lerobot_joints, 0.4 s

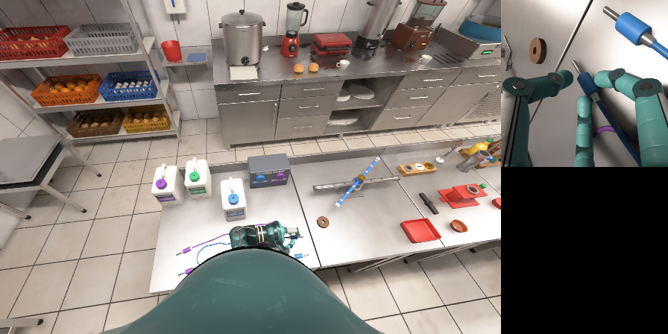R joints -12 -3 73 -91 -92 -70, 360 -170 21, 13 -77 -62, -10 62 -78, 29, tips 0 -24 152, 19 11 152, -19 11 152. Torso joints 741. Base. Camera 103 2 829, 61 1 -79, 2 -100 0
{"j1.pos": -11.8, "j2.pos": -3.3, "j3.pos": 72.9, "j4.pos": -90.5, "j5.pos": -92.5, "j6.pos": -69.6, "grip.pos": 19, "thumb_x.pos": 0.0, "thumb_y.pos": -23.8, "thumb_z.pos": 152.3, "index_x.pos": 19.0, "index_y.pos": 11.0, "index_z.pos": 151.7, "middle_x.pos": -19.3, "middle_y.pos": 11.1, "middle_z.pos": 151.6, "t1.pos": 741.5, "forward.pos": 0.0, "left.pos": 0.0, "turn_left.pos": 0.0}

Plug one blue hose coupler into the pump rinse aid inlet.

{"j1.pos": -11.9, "j2.pos": -3.1, "j3.pos": 71.8, "j4.pos": -90.2, "j5.pos": -92.4, "j6.pos": -68.8, "grip.pos": 0, "thumb_x.pos": 0.0, "thumb_y.pos": -7.3, "thumb_z.pos": 146.4, "index_x.pos": 1.2, "index_y.pos": 0.4, "index_z.pos": 143.1, "middle_x.pos": -1.8, "middle_y.pos": 1.1, "middle_z.pos": 143.5, "t1.pos": 741.1, "forward.pos": 0.1, "left.pos": 0.0, "turn_left.pos": 0.0}
